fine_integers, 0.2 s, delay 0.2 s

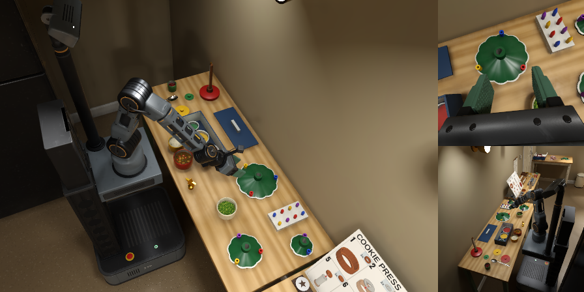R 465 -279 195, 73 -19 -66, -16 -98 10, 60. Base. Camera -3 -966 1397, 29 54 -79, 91 -40 6
46467,-27855,19517,27189,-1627,12212,6000,0,0,0

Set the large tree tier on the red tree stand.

51698,-27557,15744,28533,1687,13918,6000,8,0,-2
